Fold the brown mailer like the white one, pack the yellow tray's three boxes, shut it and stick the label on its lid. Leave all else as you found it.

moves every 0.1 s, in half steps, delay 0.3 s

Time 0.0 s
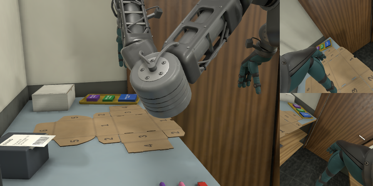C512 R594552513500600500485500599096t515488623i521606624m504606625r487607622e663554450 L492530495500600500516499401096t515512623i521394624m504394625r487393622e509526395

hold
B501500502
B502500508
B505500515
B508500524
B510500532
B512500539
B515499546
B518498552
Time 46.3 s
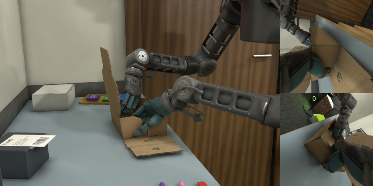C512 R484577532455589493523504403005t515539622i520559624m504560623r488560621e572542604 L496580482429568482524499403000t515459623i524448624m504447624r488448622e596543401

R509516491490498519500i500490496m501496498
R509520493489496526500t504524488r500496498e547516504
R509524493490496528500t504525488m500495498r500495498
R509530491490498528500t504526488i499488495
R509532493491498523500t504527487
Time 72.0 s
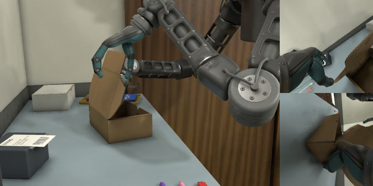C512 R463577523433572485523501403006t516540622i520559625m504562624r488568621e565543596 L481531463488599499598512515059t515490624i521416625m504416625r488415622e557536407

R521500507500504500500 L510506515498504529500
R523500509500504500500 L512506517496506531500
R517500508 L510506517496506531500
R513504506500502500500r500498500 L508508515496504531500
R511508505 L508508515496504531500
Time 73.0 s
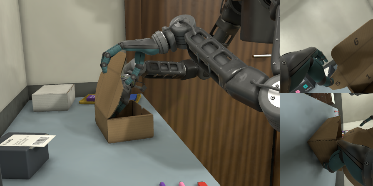C512 R468578526431572487520501402005t515540622i520559625m504561624r488564621e571544599 L483532469448585496585553507059t515490624i521416625m504416625r488415622e572538399

Rt505519492
L500500500
L501500508
R502516502 L507504535500494502500
R502520502 L507504568501490506500e474538574
L493502586499492506500e461536588
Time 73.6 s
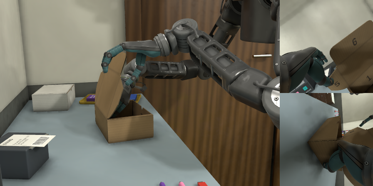C512 R468578525431572487520501402005t515540622i520558625m504560624r488562621e571544599 L483533469446584497584555506059t515490624i521416625m504416625r488415622e574538398

L477500582499496506500e455526585
L465500573e456516577
L458498562501500504500e458506562
L452492533501500504500
L448490503
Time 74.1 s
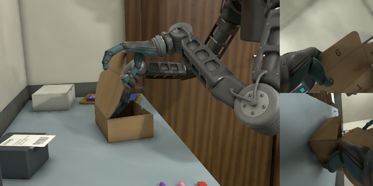C512 R468578525431571487520501402005t515540622i520558624m504560624r488562621e571544599 L481533487442581493581558511059t515490624i521416625m504416625r488415622e567545416

Rt506520492r500499500 L448490487501502494500
L450496485502502484500
L449500483504500473500
L451504480505500465500t499500500
L453506480505500463500
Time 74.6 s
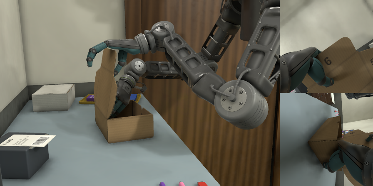C512 R468578525431571487520501402005t515540622i520558624m504560624r488562621e571544599 L469531492442581493581558511060t515491624i521416625m504416625r488415622e558545425

L455510480505500463500
L457516482505500463500
L457520482505500463500t499498500e454470520
L457522482503500463500
L463518483504500467500
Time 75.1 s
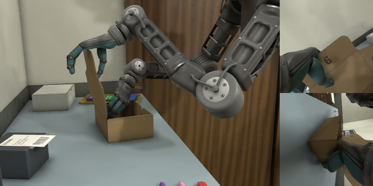C512 R468578525431571487520501402004t515540622i520558624m504560624r488562621e571544599 L457533488468595497594532512061t516492624i521416625m504416625r488415622e547540431

Rt507520491m500494497r500499500 L491508495503500479500
L521496505502500498500t499497501
L549484516498500514500t499497501
L567478521495500523500
L574474524496500527500
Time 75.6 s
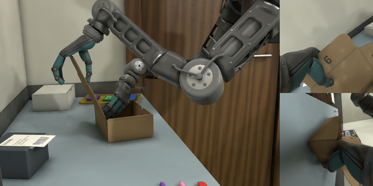C512 R468578525431571487520501402004t515540622i520558624m504560623r487562621e571544599 L450538485498600501599502513061t515492624i521416625m504416625r488415622e537533437

L568476523497500525500t500500499
L540486515498500514500t500501499
L515496504
hold
Lt501501500
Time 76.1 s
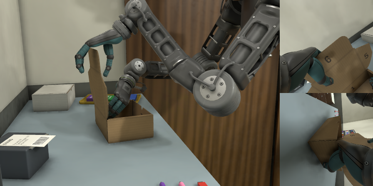C512 R468578525431571486520501402004t515540622i520558624m504560623r487562621e571544599 L465531490478597498597522513058t515489625i521416625m504416625r488415622e545539433

L500502500
L498512498
L496520497500498502500
L498518498498498512500
L500510500497500523500
L502506502496500531500
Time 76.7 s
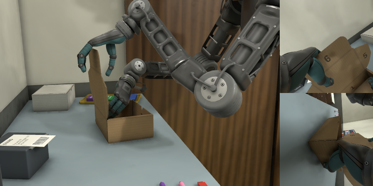C512 R468578525431571487520501402004t515540622i520558624m504560623r487562621e571544599 L465532490477597498597523513060t515490624i521416625m504416625r488415622e547540433

L504506503495500535500e526508468
L507506505495500537500
L509506505495500537500
L515508508495500537500
L521512509495500537500
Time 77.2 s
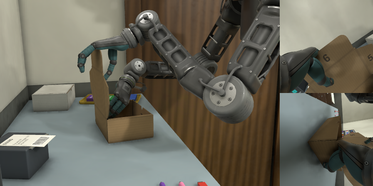C512 R468578525431571486520501402004t515540622i520558624m504560623r487562621e571544599 L464533490457590495589543513060t515491624i521416625m504416625r488415622e552542428

L528522510496500533500
L532534510497500525500t500499500
L527548508496502519500
L515558504498502516500e524504481
Rt508520491 L494550497498500514500
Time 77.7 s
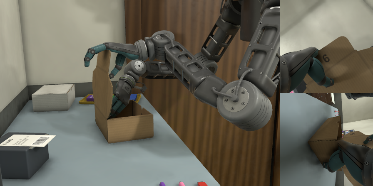C512 R468578525431571486520501402004t515540622i520558624m504560623r487562621e571544599 L467532492431572491571570510061t515491624i521415625m504416625r488415622e560545422

Rt506514494i500490496m500496498 L477530493500500512500i499501500
Rt502504498i500497499m500499499r500499500 L468520488499500508500
Rt500499500i500501500m500501500r500501500 L470512488i500505500
Rt500497500i500503500m500503500r500504500 L489492493501502490500i500507500
Rt500494500i500505500m500506500r500506500 L510474501505502477500i500507500
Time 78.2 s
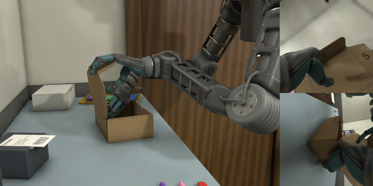C512 R468578525431571487520501402005t515540622i520558624m504560623r487562621e571544599 L468540493422561490561579509062t515491624i521412625m504416625r488415622e564546420

Rt500477501i500520500m500520501r500517500 L516468502506500473500i500506500
Rt500467502i500529501m500528503r500524501 L512472500504500473500i500503501
Rt500466502i501530501m500530502r500522501 L506476499504500471500i500501501e476492515
Ri501519500m501517500r500518500 L504480499504502473500i500499500
Rr500511499 L502486502502502484500i500497500
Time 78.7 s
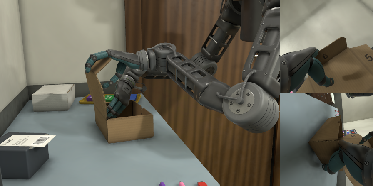C512 R468579525432573487519501402016t515534622i520563624m503566623r487567621e570544599 L466537492427568491567573510059t515491624i521418625m504416625r488415622e561545421

Rm500502500
Li500498500
hold
R504506501500498502500 L505502489
R509480505500490498500 L518502455
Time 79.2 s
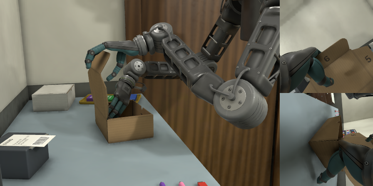C512 R468579525433573487520501402087t515496625i521598625m504597625r487597622e570544599 L468533492442581493581558511059t515490624i521417626m504416625r488415622e557544424

R511450507499484492500 L532502419502500498500
R509426509504486481500 L537502400501500496500
R510424511508492469500 L535502398501500494500t500494500i500504500m500505500r500505500e553472402
R508426517509496462500 L533506403501500494500e555460402
R507436521509500464500 L530510409503504492500i500505500m500505500r500505500e560450403
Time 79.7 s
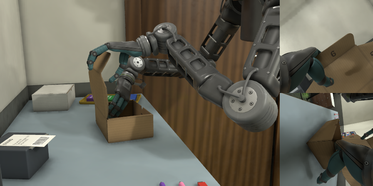C512 R470574526436575484525501403088t515496625i521598625m504599625r487599621e568542601 L471533483443582493581558511059t515490624i521416626m504416625r488415622e562544416

R505458524503514475500 L524516424510510487500t500496500m500501500e558440409
R503478524498528484500 L518522439517516480500t500489499i500506499m500503500e551432414
R504490528494534489500 L517526447523518475500t500497500i500503500m500501500e546422421
R500492532495536493500 L514524454521516477500t500503500i500499500e537422432
R499496534495538493500 L506514473512510486500m500499500
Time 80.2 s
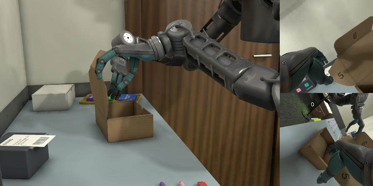C512 R473558531459590488526499403088t515496625i521598625m504599625r487599621e557534603 L480535459449586499586551510048t515484624i521421626m504421625r488421622e577532391

R499498534493538493500
R499498538493538493500
R499500538495538493500
R501500538495536493500
R501502538495536493500e531512506
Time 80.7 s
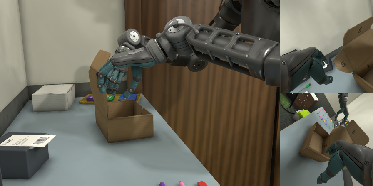C512 R473556539464593496493492401088t515496625i521598625m504599625r487599621e564536608 L483540451464592516593536506047t515484624i521422625m504422625r488421622e585518377

R502502542493538493500
R504504544493538493500
R505504550495538493500
R507506556495536493500
R508508559495536493500
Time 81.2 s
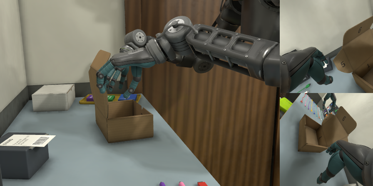C512 R474556550470596501459489409088t515496625i521598625m504599625r487599621e571539610 L483540451464592516593536506047t515484624i521422625m504422625r488421622e585518378

R510510559495538493500
R510510559495538493500
R510512559495536493500
R510512561495536493500e530508500
R510512561495538493500e528510496
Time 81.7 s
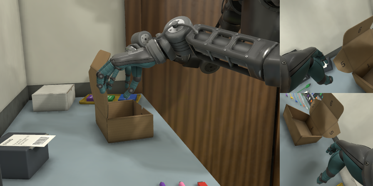C512 R476558565478598505430488429088t515496625i521598625m504599625r487599621e580540614 L483540451464592516593536506047t515484624i521422625m504422625r488421622e585518378

R510510561493538493500e526508497
R510510561493536493500
R510512561495536491500 L500500500
R510512561495538491500
R508510561495538493500
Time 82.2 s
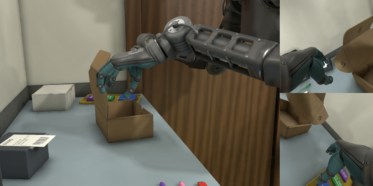C512 R479561580486599505411490454088t515496625i521598625m504599625r487599621e588542614 L483540451464592516593536506047t515484624i521422625m504422625r488421622e585518378

R510510561495536493500
R510512563495536493500
R510510557495534493500
R507506533497522494500
R501502510
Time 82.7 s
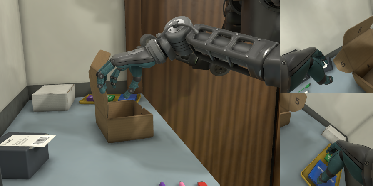C512 R482564598496600502401496490088t515496625i521598625m504599625r487599621e593543614 L483540451464592516593536506047t515484624i521422625m504422625r488421622e585518378

hold
hold
R498528500
R496554501t500499500r500499500
R498558498500502500500t500504501i500497501m500499500
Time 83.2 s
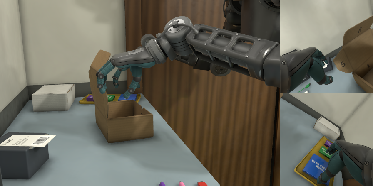C512 R484565606500600500400500507088t515496625i521598625m504599625r487599621e593543613 L483540451464592516593536506047t515484624i521422625m504422625r488421622e585518378

R498542498t500503500i500497500m500497500r500497500
R496526501t500502500i500498500m500499500
R496516501t500500499i500499499m500497500r500497500
R498512500m500499500
R500510500t500506501i500497501m500498500r500496500
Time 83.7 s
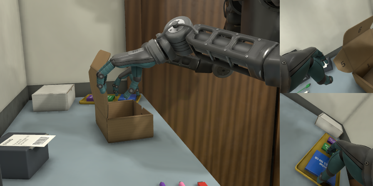C512 R483576605500600500400500508083t515498625i521595626m504597625r487597621e595545611 L483540451464592516593536506047t515484624i521422625m504422625r488421622e585518378

R500508500t500511502i500495501m500497500
Ri500495501
Rt500508501
Ri500496500
Rt500509500i500495500m500498500r500497500
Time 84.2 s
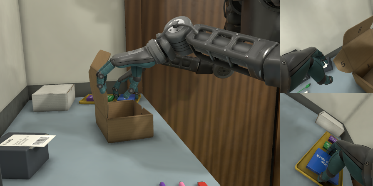C512 R483579606500600500400500508079t515500625i521593626m504595625r487593621e595545610 L483540451464592516593536506047t515484624i521422625m504422625r488421622e585518378

hold
Rm500497500
Rt500510500i500494500
Rm500497500
Ri500493500r500497500
R500496498t500511500m500497500
R500472498
R497444492t500512500
R489424475500496500500
R481420450500492500500
R477436422500490500500
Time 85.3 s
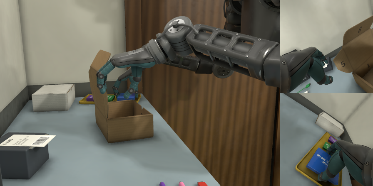C512 R483576605500600500400500508073t515503625i521591625m504591625r487591621e595545610 L483540451464592516593536506047t515484624i521422625m504422625r488421622e585518378

R477456404500490500500
R478474394500490500500
R477484392500490500500
R479488390500490500500
R481488390500490500500
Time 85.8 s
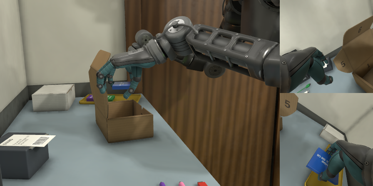C512 R478560587500600500400500500073t515503625i521591625m504591625r487591621e585544609 L483540451464592516593536506047t515484624i521422625m504422625r488421622e585518378

R485490389500488502500
R491492388500488500500
R501494389500488500500
R507496388500488500500
R515500389498488500500e479500460
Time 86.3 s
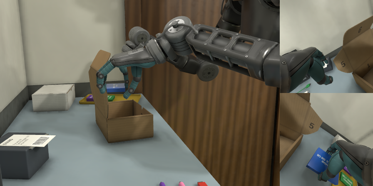C512 R473557558500600500400500491073t515503625i521591625m504591625r487591621e572546597 L483540451464592516593536506047t515484624i521422625m504422625r488421622e585518378

R520502390498486500500e475492477
R524502394500486500500e466484490
R524502394500488500500e460480491
R524502392500488500500e451474493
R523502398500488500500e447468493
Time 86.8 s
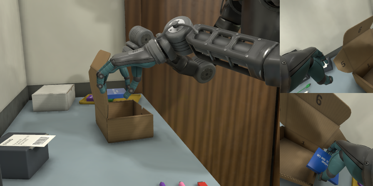C512 R476557529500600500402500479073t515503625i521591625m504591625r487591621e565546586 L483540451464592516593536506047t515484624i521422625m504422625r488421622e585518378

R516502437500492500500e465476497
Re488490500
hold
hold
hold
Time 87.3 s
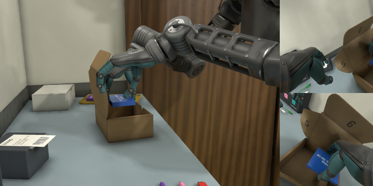C512 R482557506499600500405499470073t515503625i521591625m504591625r487591621e554539584 L483540451463592516593536506047t515484624i521422625m504422625r488421622e585518378

hold
R498538500
R496576503
R498594502
R498586502
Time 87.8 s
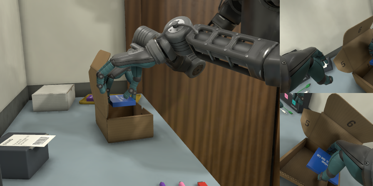C512 R481557506499600500405499470073t515503625i521591625m504591625r487591621e554539584 L483540451464592516593536506047t515484624i521422625m504422625r488421622e585518378

R498562502
R500536502t499509500i500495500
R500514500t500503500i500498500m500499500r500499500
Rt500499500i500501500m500501500r500501500
Rt500497500i500503500m500504500r500504500
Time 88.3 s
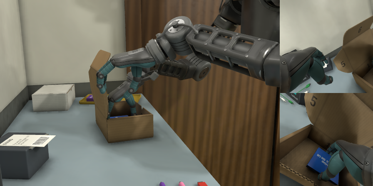C512 R481578506500600500405500470073t515503625i521591625m504591625r487591621e560543585 L483540451464592516593536506047t515484624i521422625m504422625r488421622e585518378

Rt500497500i500504500m500504500r500504500
hold
Ri500503500m500502500r500504500
Rr500503500
Rt500499500
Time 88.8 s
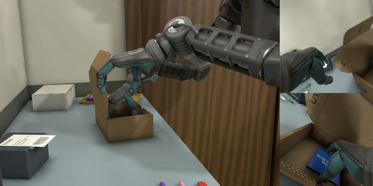C512 R481579506500600500405500470082t515499625i521595625m504595625r487595621e560544585 L483540451464592516593536506047t515484624i521422625m504422625r488421622e585518378

R500494500
R500482500
R498450500
R498418502t500505500i500493500m500494500r500493500e474484503
R494408515500502500500t500511500i500487500m500488500r500487500e471480510
R491420536500504500500t500511500i500488500m500488500r500487500
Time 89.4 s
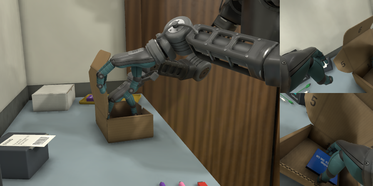C512 R481576506500600500404500470084t515497625i521597625m504596626r487598621e560543585 L483540451464592516593536506047t515484624i521422625m504422625r488421622e585518378

R486452564500506500500t500509500i500495500m500495500r500494500
R481482587500508500500t500503500i500497500m500496500r500497500
R479498600500510498500t500503500
R477500600500512498500i500497500
R477500598500512500500i500499500
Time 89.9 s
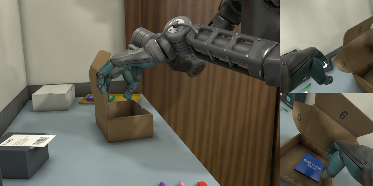C512 R479558516499600500404499474060t515510625i521584625m504584626r487584621e556539589 L483540451464592516593536506047t515484624i521422625m504422625r488421622e585518378

R479502598500510500500
R479504602500510500500
R479506602500510500500
R479506602500510500500
R482506603500510500500
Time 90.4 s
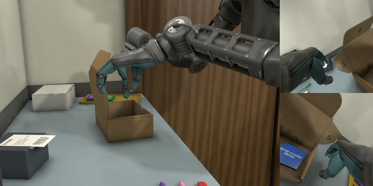C512 R473558542500600500402499483055t515512625i521582625m504582626r487583621e561537603 L483540451464592516593536506047t515484624i521422625m504422625r488421622e585518378

R482510605500512500500e523478547
R482512607502512500500
R482512607500510500500
R482512605500510500500
R482512605500510500500
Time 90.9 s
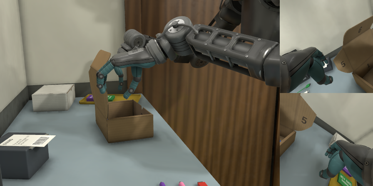C512 R468560570500600500400500493055t515512625i521582625m504582626r487583621e568533616 L483540451464592516593536506047t515484624i521422625m504422625r488421622e585518378

R482512605500510500500
R482512605500510500500
R485510599500510502500
R490506562
R497504523502502500500
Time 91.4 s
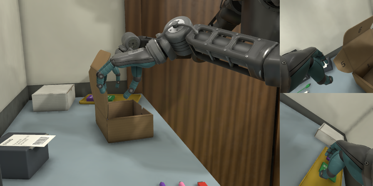C512 R463564598500600500400500501055t515512625i521582625m504582626r487583621e572528624 L483540451464592516593536506047t515484624i521422625m504422625r488421622e585518378

hold
hold
hold
hold
R499526496500502500500
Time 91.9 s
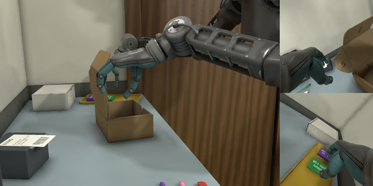C512 R461565609500600500400500505055t515512625i521582625m504582626r487583621e573526627 L483540451464592516593536506047t515484624i521422625m504422625r488421622e585518378

R497550494500504500500
R499556494
R499548496
R500540498
R500534500
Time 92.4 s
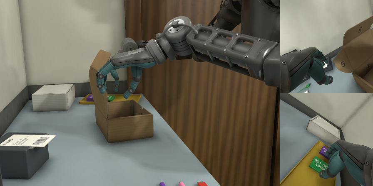C512 R461571608500600500400500507055t515512625i521582625m504582626r487583621e573527626 L483540451464592516593536506047t515484624i521422625m504422625r488421622e585518378

R500518502
hold
R500500500
Rt500505500i500494500m500494500r500494500
Rt500511500i500488500m500488500r500488500
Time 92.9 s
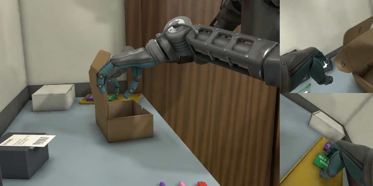C512 R461579608500600500400500507055t515512625i521582625m504582625r487583621e574530623 L483540451464592516593536506047t515484624i521422625m504422625r488421622e585518378

Rt500511500m500493500r500489500
Rt500503499i500499499m500500499r500495500
Rt500509498i500499499m500500499r501500500
Rt500513497i500496499m500498499r500499500
Rt500512498
Rt500512498i500492499m500495499
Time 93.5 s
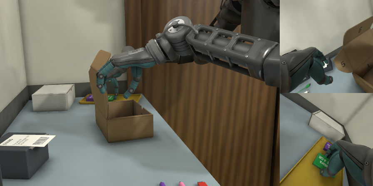C512 R461579608500600500400500507043t515516625i521574626m504574626r487573621e574530623 L483540451464592516593536506047t515484624i521422625m504422625r488421622e585518378

Ri500491499
hold
Rt499512498
R500496500
R500472498
R499444494
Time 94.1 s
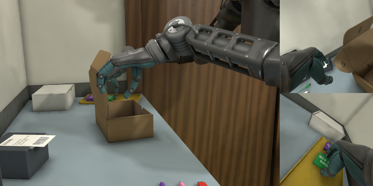C512 R461579608500600500400500507041t516519624i521575625m504574625r487574622e574530623 L483540451464592516593536506047t515484624i521422625m504422625r488421622e585518378

R503424475500498500500
R507420451500494500500
R513438420500490500500
R517460401500488500500
R519478388500488498500
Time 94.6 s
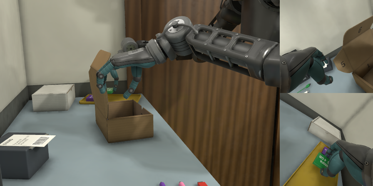C512 R461567604499600500400499506041t515518624i521574625m504574625r487574622e573528625 L483540451464592516593536506047t515484624i521422625m504422625r488421622e585518378

R519486388500488498500
R519490386498488500500e478514469
R519490386498490500500
R521492386500490500500
R521494386500488500500
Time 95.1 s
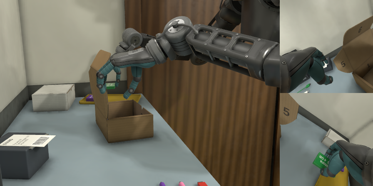C512 R465559580500600501400500496041t515518624i521574625m504574625r487574622e569530620 L483540451464592516593536506047t515484624i521422625m504422625r488421622e585518378

R523496388500488500500
R523496388500488500500
R523500388500488500500
R523502388500488500500i499493499m501496499r501497499
R525502388500488500500
